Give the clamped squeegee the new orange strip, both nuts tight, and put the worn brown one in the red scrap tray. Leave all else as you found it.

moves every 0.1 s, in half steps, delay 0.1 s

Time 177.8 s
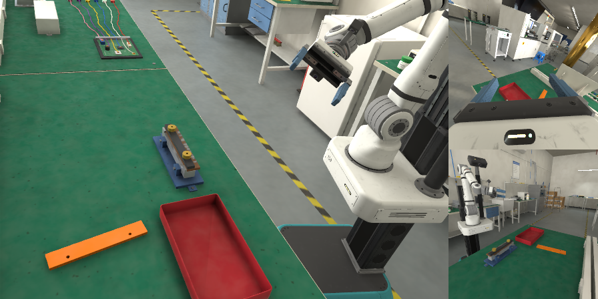C535 R566574426457517411415458533110e672521493

hold
B503500497
B509500488
B518500475
B528499458
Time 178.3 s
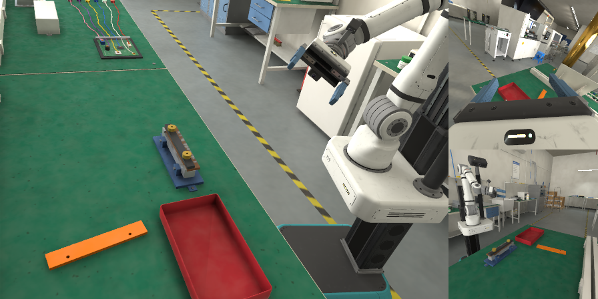C535 R564573427456517412416458534110e671521493

R496500502 B537499443
R496500502 B544498430
B549498417
R498500501 B554496406
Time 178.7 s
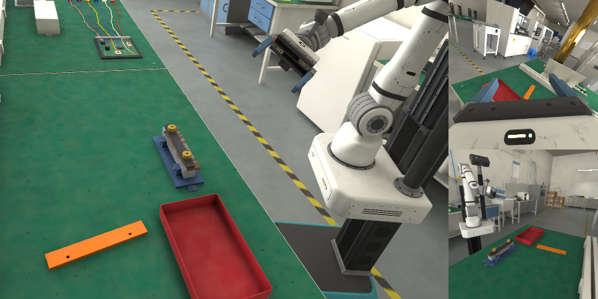C535 R542573438447517417420458542110e657521492

B557495400
B557495396
R502500499 B554494395
R503500501 B551492398
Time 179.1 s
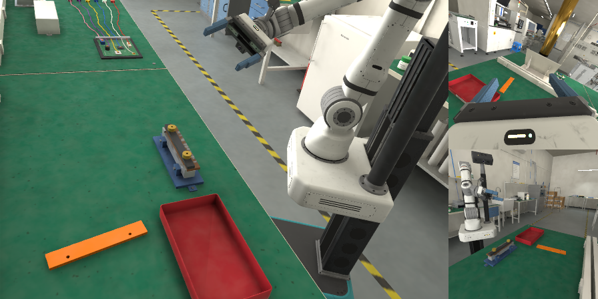C535 R511574460433517428429458557110e635521492

B547490408
B539491421
B532489440
B523488466
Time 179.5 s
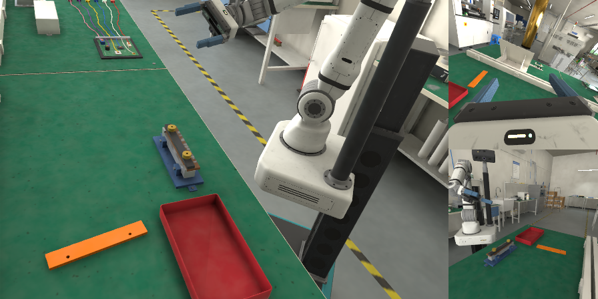C535 R489574490419517444443458571110e615520495

R503498496 B512488485
R504498491
hold
hold
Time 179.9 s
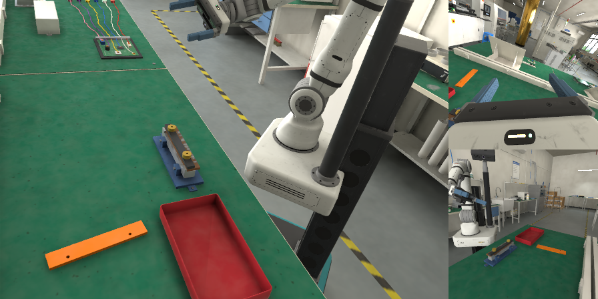C535 R484574497416517449447458574110e609521496

hold
hold
hold
R499518485510490497460 B500500500
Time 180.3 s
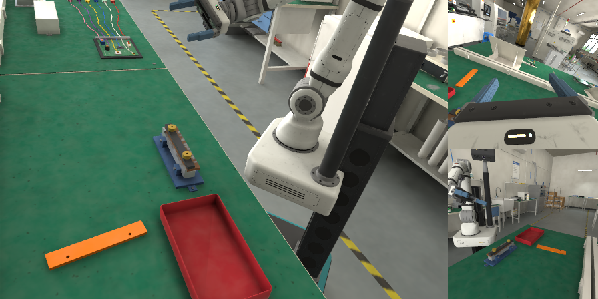C535 R484574497416517448447458574110e609521496

R499538469524480494460
R502566449543464490460
R510584435555450488460
R519596435564438488460
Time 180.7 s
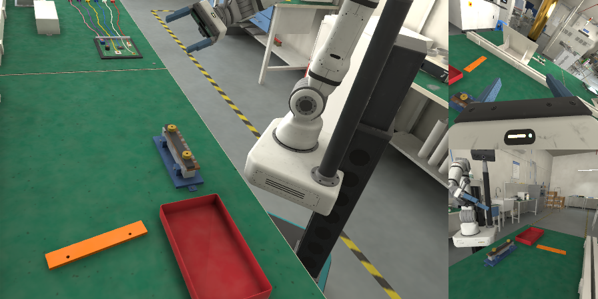C535 R484583490427532440433448553093e605520499

R522596445568434490460
R527590458568430495462
R528584469564428497500
R524582482562426501500
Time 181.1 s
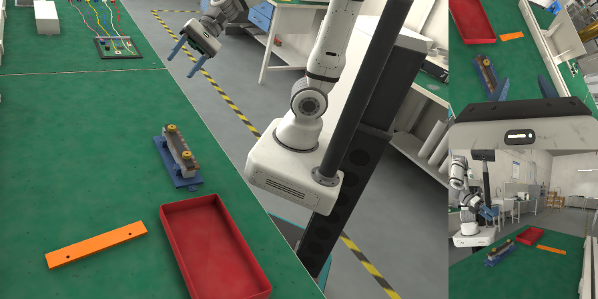C535 R489602479460565436420441490057e594519503

R521580493560424501500
R515578503559422504500
R509576509557422505500
R500576512554420507500
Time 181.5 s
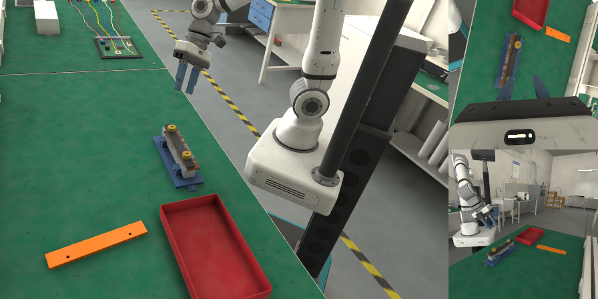C535 R493618478488589455444457430041e581519504

R492578514551420506500
R481580515547420506500
R475578513542426507500
R474564507533442507500
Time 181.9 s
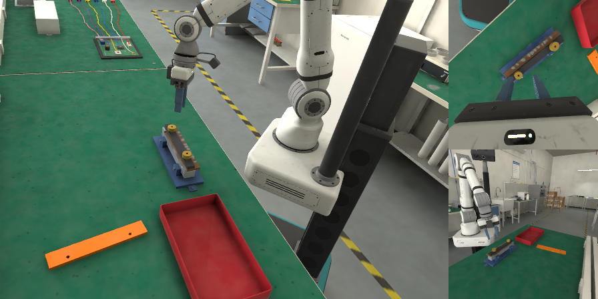C535 R491634481501599485495485401041e567522501

R481546503523460505500
R491524500513478502500
hold
hold
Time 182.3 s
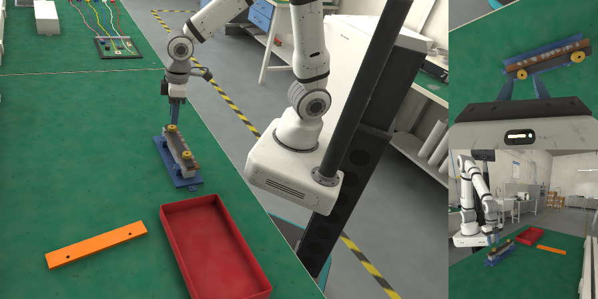C535 R487643482500600500521500402041e557525497

R501498502
hold
hold
hold
R496512502500502500493
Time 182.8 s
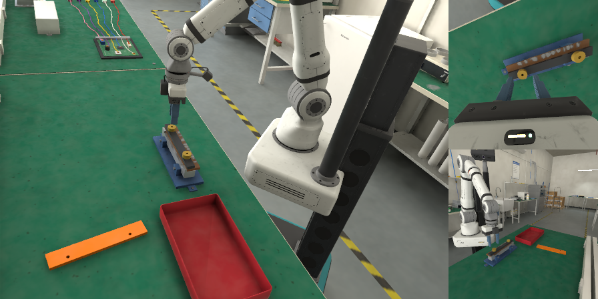C535 R487642482500600500520500402041e557525497

R495526503
R495540503
R498544501
R501536502
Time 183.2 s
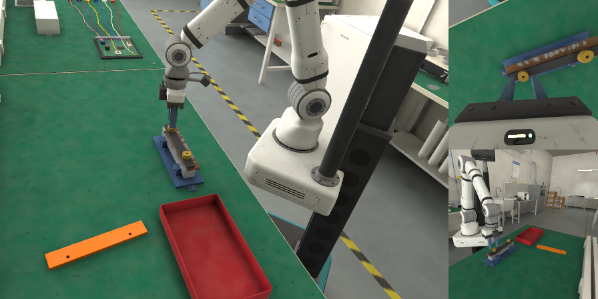C535 R486648483500600500520500402034e554526496

R502524499
R500510500
hold
R500500500
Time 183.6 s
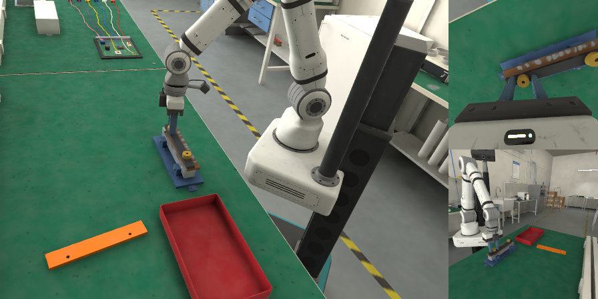C535 R486652483500600500520500402034e550528495

R500500500500500500465
hold
hold
hold
hold
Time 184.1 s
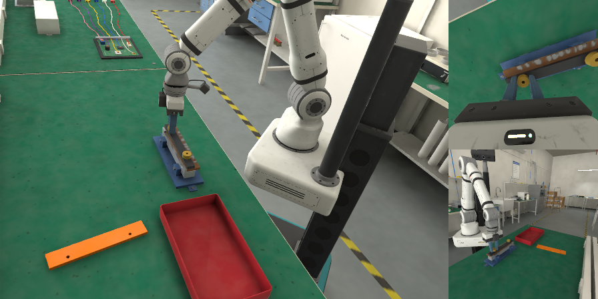C535 R486653483500600500520500402024e550528495

hold
hold
R500498500501454502500
R500498500501408502500
R500498500501382502500
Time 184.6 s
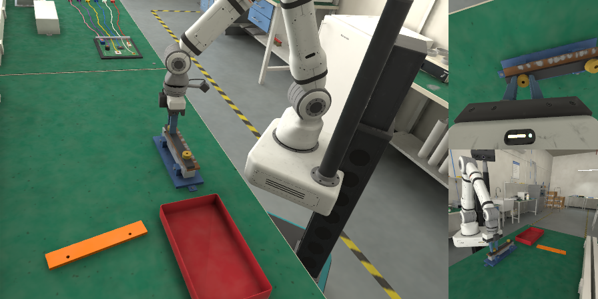C535 R486653483500600500539500408024e550528495

R500498500501382502500
R500498500501380502500
R500498500501380502500
R500498500501380502500
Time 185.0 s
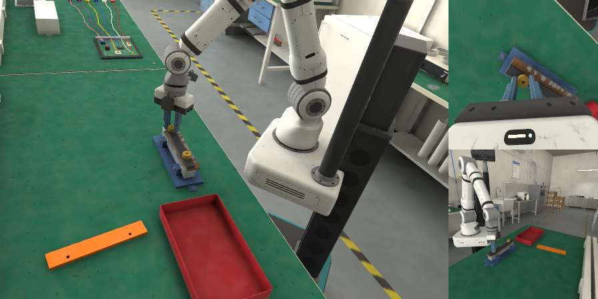C535 R486653483501600499594499467024e550528495

R500498500502382504500
R500498500502382504500
R500498500501380502500
R500498500501380502500
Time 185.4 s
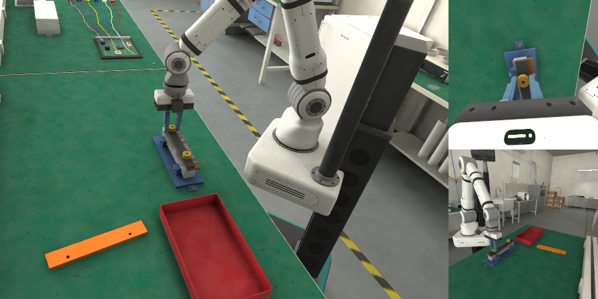C535 R487652483500600500588500547024e550528495

R500498500501380502500
R500498500501380502500
R500498500501388502510
R500498500501428502507
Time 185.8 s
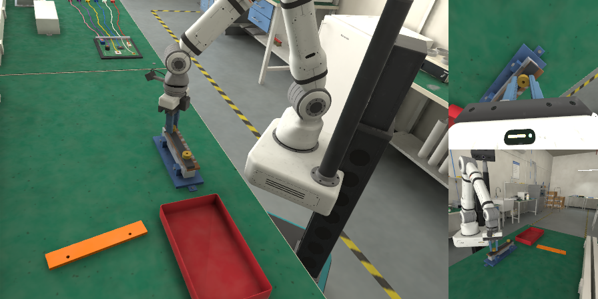C535 R487652483500600500524500597024e550528495

hold
R500500500500494500500
hold
hold
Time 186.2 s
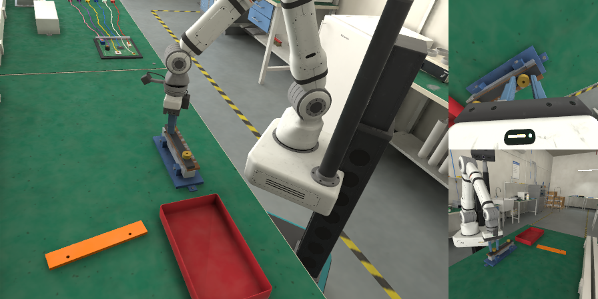C535 R486652483500600500501500600031e550528495

hold
R500498500500548500500
R500500500498594501500
R500500500498618501500
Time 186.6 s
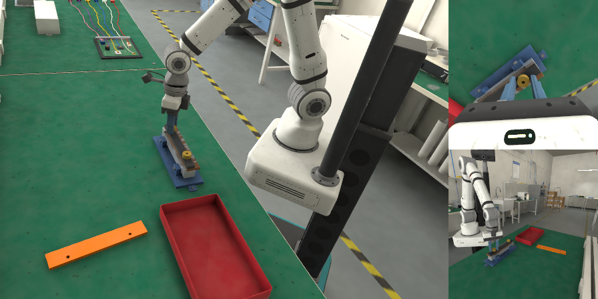C535 R486652483500600500522500598031e550528495

R501500502500618500500
R500500500499620498500
R500500500499620498500
R500500500500620500500
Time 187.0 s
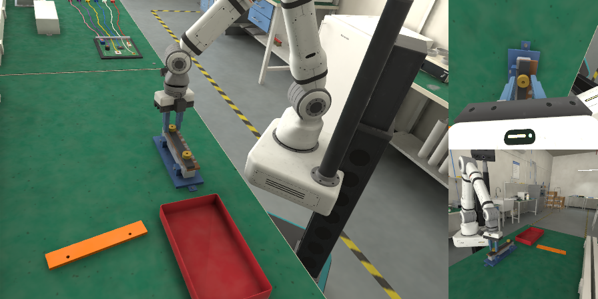C535 R486652483500600500587500549031e550528495

R500498500500618500500
R500498500498618501500
R500500500497620499500
R500500500497620499500
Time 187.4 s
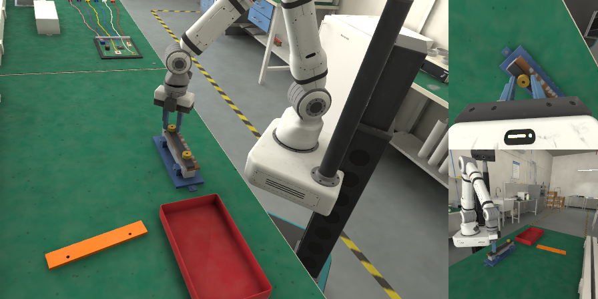C535 R486652483499600500595501469031e551528495

R500500500499618498500
R500500500500618500500
R500500500500620500500
R500500500497620499500
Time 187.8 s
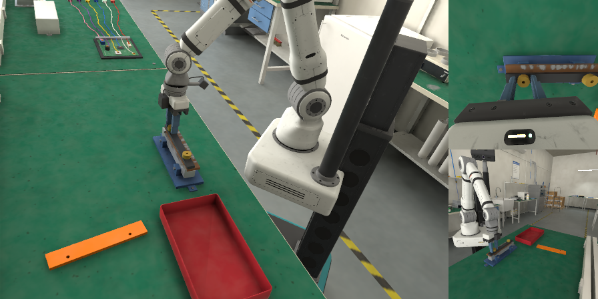C535 R486652483499600500540500409031e550528495

R500500500497620499500
R500500500499618498500
R500500500500618500500
R500500500500620500500
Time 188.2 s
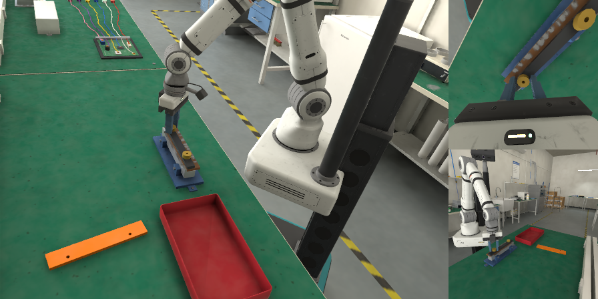C535 R486652483500600500459500409031e550528495

R502500499498620501500
R500500500497618499500
R500498500497618499500
R500498500499620498500
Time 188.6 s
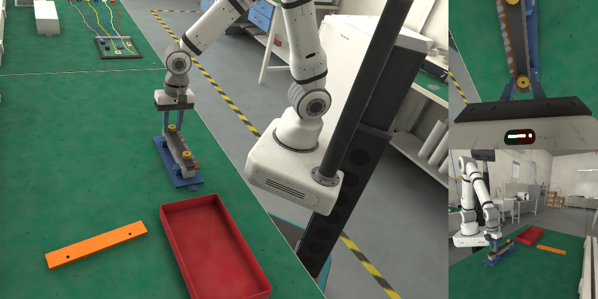C535 R486653483500600500405500469031e550528495

R500500500500620500500
R500500500500620500500
R500500500498618501500
R500500500498618501500
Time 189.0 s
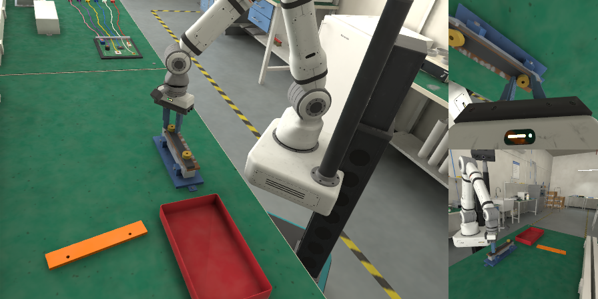C535 R486652483500600500414500550031e550528495

R501500502500612500500
R500500500499574498500
hold
R500500500500504500500
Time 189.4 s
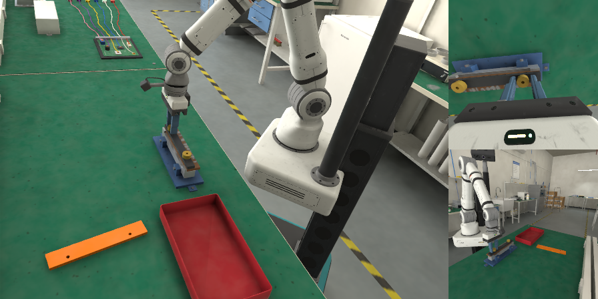C535 R486653483500600500460500592031e550528495

R501498502501500502469
hold
R500500500500500500500
hold
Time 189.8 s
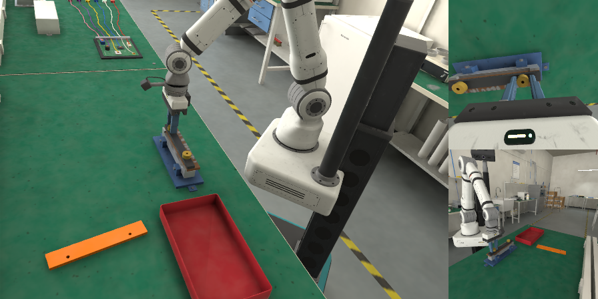C535 R487652483499600500460500592025e551528496

hold
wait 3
R500500500500454500500
R500500500500406500500
R500500500503382501500
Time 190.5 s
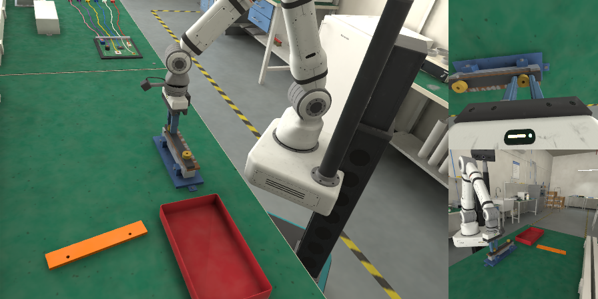C535 R487652483500600500451500587024e551528495

R500500500503382501500
R500500500501380502500
R500500500501380502500
R500500500501380502500
